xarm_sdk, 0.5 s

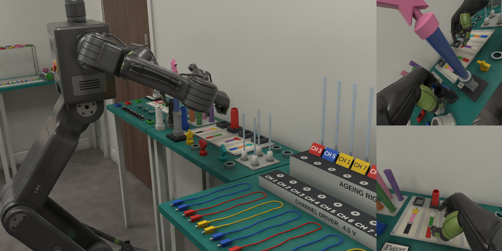R 503 -4 865, 2 50 -87, 100 -4 0, 27, tips 15 18 124, 15 76 125, 6 43 74, -10 40 66, -21 39 60. L 389 177 882, 0 0 -100, -98 22 0, 14, tips 15 -27 124, 15 -67 125, 6 -44 63, -10 -41 57, -22 -41 51. Base. Camera -184 -1518 1352, 34 89 -31, 93 -37 -6
right.set_servo_cartesian([503.2, -3.6, 865.2, -179.9, -29.8, 87.6])
right.set_gripper_position(239)
right.move_thumb(14.8, 17.6, 124.1)
right.move_index(14.9, 76.2, 125.0)
right.move_middle(6.3, 43.1, 74.0)
right.move_ring(-9.7, 40.5, 65.9)
right.move_little(-21.0, 38.7, 59.8)
left.set_servo_cartesian([389.4, 176.6, 881.8, -179.9, -0.1, -102.5])
left.set_gripper_position(123)
left.move_thumb(15.3, -27.0, 124.1)
left.move_index(15.3, -67.5, 125.1)
left.move_middle(6.2, -44.2, 63.0)
left.move_ring(-10.1, -41.3, 56.8)
left.move_little(-21.8, -41.2, 51.3)
base.move(0.0, 0.0, 0.0)

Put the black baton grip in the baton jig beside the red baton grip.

right.set_servo_cartesian([503.4, -3.8, 865.0, -179.9, -29.8, 87.6])
right.set_gripper_position(237)
right.move_thumb(14.9, 17.9, 124.0)
right.move_middle(6.3, 43.5, 73.5)
right.move_ring(-9.7, 40.6, 65.4)
right.move_little(-20.8, 38.7, 59.9)
left.set_servo_cartesian([459.5, 151.8, 971.0, -179.8, -0.3, -98.2])
left.set_gripper_position(0)
left.move_thumb(16.4, -42.0, 120.0)
left.move_index(17.2, -52.8, 120.9)
left.move_middle(6.2, -44.6, 62.8)
left.move_ring(-10.4, -42.6, 56.0)
left.move_little(-21.4, -41.1, 51.2)
